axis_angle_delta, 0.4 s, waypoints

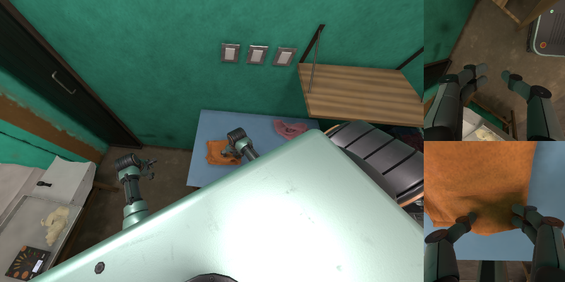R 345 -291 53, -1 -2 -100, -47 -88 2, 57, tips 0 -38 145, 12 36 147, -12 36 147. L 477 162 70, 14 -9 -99, -99 1 -14, 21, tips 0 20 145, 12 -19 147, -12 -19 147. Base. Head -28 62. Camera 110 -31 868, 41 -22 -88, -47 -88 0

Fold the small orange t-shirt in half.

right position: -0.7 0.4 -1.6; rotation: 0.24 -0.97 -0.03 0.1; gripper: 5.8; thumb: 0.0 0.0 0.0; index: 0.0 0.0 0.0; middle: 0.0 0.0 0.0
left position: 0.0 0.0 0.0; gripper: 2.1; thumb: 0.0 0.0 0.1; index: 0.0 0.0 0.0; middle: 0.0 0.0 0.0
base: 0.0 0.0 0.0
head: 0.1 0.0
